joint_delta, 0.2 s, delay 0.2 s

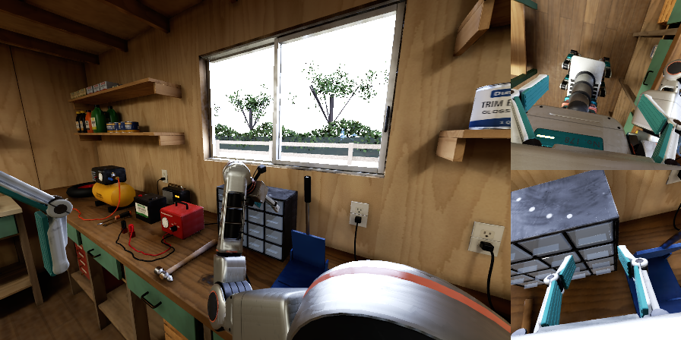R joints 55 13 31 102 73 130 -34, 452 -742 284, -1 -76 -65, -100 1 0, 75. L joints 139 5 -88 83 -85 124 -139, 341 -36 449, 0 0 -100, 0 -100 0, 144. Torso joints 345. Camera 90 -79 579, 53 -83 -19, -84 -53 0

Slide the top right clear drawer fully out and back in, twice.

R478556512455586474546491
